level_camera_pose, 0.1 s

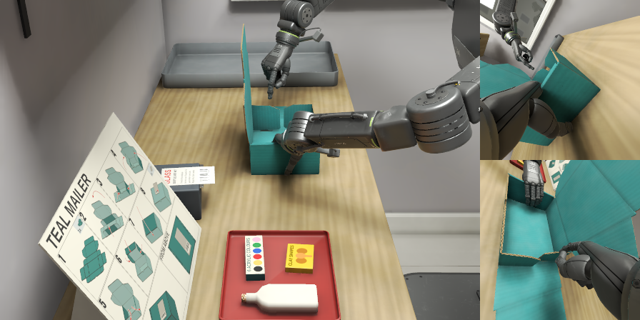R 91 615 1587, 7 99 7, -71 10 -70, 0, tips 28 66 79, 24 93 102, 5 34 53, -8 32 49, -18 31 46. L 91 697 1298, -24 95 21, -3 21 -98, 27, tips 13 -19 104, 18 -59 105, 4 -59 105, -11 -60 102, -23 -62 92. Camera 719, -1 46 89, 100 3 0
R523654647507599507429510430000t500500500i500500500m500500500r500500500l500500500 L523674574476595521497521402027t500500500i500500500m500500500r500500500l500500500

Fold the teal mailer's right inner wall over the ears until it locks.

R522651648507599507432510428000t500500501m500500501 L523677574475595521497521402027i500501500
